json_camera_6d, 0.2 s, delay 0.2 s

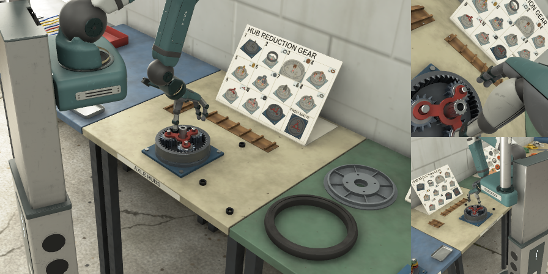R -53 -48 1863, -1 86 51, 75 -33 57, 89, tips 15 -5 124, 23 97 126, 6 100 125. Base. Camera 1084, 3 -84 -54
{"arm": {"position": [-0.053, -0.048, 1.863], "rotation": [-0.658, -0.389, 0.645, 0.753, -0.331, 0.569], "gripper": 0.089, "thumb": [0.015, -0.005, 0.124], "index": [0.023, 0.097, 0.126], "middle": [0.006, 0.100, 0.125]}, "base": [0.000, 0.000, 0.000]}

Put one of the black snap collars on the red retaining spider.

{"arm": {"position": [-0.033, 0.011, 1.824], "rotation": [-0.475, -0.469, 0.745, 0.880, -0.231, 0.416], "gripper": 0.050, "thumb": [0.015, 0.017, 0.124], "index": [0.024, 0.080, 0.126], "middle": [0.006, 0.080, 0.125]}, "base": [0.000, 0.000, 0.000]}
